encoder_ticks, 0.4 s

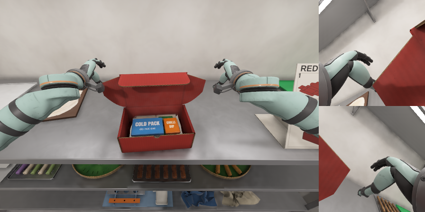R joints 73 68 -43 109 36 -68 101, 686 -222 1060, 71 15 -69, 71 -17 69, 69, tips 13 -1 104, 18 80 106, 3 80 105. L joints 66 60 -31 106 36 -67 89, 694 222 1060, 70 -17 -69, -71 -15 -69, 69, tips 13 2 104, 17 -80 105, 3 -79 105. Torso joints 158. Base. Head 0 24. Camera 215 0 1282, 79 0 -62, 0 -100 0
2884,2817,1556,3286,2452,1272,3194,69,13,-1,104,18,80,106,3,80,105,2804,2736,1696,3257,2460,1284,3055,69,13,2,104,17,-80,105,3,-79,105,158,0,0,2048,2049,2323

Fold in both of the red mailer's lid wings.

2892,2801,1552,3278,2451,1276,3185,68,13,-1,104,18,80,106,3,80,105,2801,2732,1700,3269,2457,1251,3074,69,13,2,104,18,-81,105,3,-79,105,158,0,0,2048,2049,2323
